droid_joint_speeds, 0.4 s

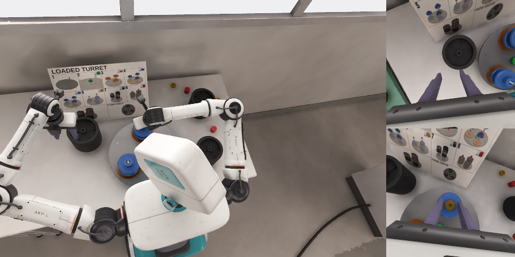R joints 110 13 -93 102 -92 82 -102, 461 26 157, 36 8 -93, 20 -98 0, 44. L joints 122 61 -103 98 107 -103 25, 438 346 204, 1 1 -100, -20 -98 -1, 57. Torso joints 329. Base. Camera -26 146 1196, 35 -30 -89, -28 -94 20

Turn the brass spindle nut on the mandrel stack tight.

[-0.12, -0.22, 0.09, -0.77, 0.56, 0.35, -0.58, 0.65, 0.00, 0.00, 0.00, 0.00, 0.00, 0.00, 0.00, 0.55, 0.000, 0.000, 0.000, 0.000]
